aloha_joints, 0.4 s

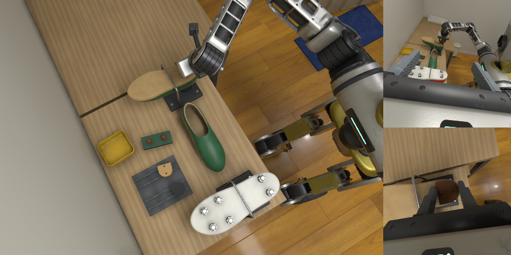R joints 122 57 -114 106 -98 107 122, 437 -379 155, 8 -51 -86, -99 -15 0, 45. L joints 86 60 -27 85 -37 90 -28, 376 244 445, 7 -97 -22, -100 -7 1, 110. Torso joints 310. Base. Camera 561 39 931, -7 -27 -96, -94 34 -2
[1.493, 1.040, -0.470, 1.488, -0.645, 1.576, -0.497, 1.00, 2.137, 1.002, -1.989, 1.847, -1.715, 1.867, 2.133, 0.41, 0.310, 0.000, 0.000, 0.000]

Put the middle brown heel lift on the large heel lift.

[1.492, 1.040, -0.470, 1.488, -0.645, 1.576, -0.497, 1.00, 2.116, 1.008, -1.995, 1.858, -1.730, 1.849, 2.147, 0.30, 0.310, 0.000, 0.000, 0.000]
